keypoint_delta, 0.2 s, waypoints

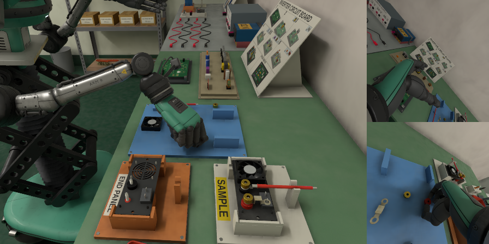R 0 403 498, 1 100 0, 83 0 -56, 7, tips 17 31 106, 18 62 107, 7 43 73, -10 40 65, -22 39 59. L -114 131 941, 64 21 -74, -73 -13 -67, 96, tips 15 12 123, 21 -106 124, 4 -106 125, -13 -107 122, -28 -104 102. Camera 399, -1 56 83, 100 3 0

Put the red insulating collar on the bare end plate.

R500500500504499497493500505t501505497i501494497m500500497r500500498l501500498 L500500500
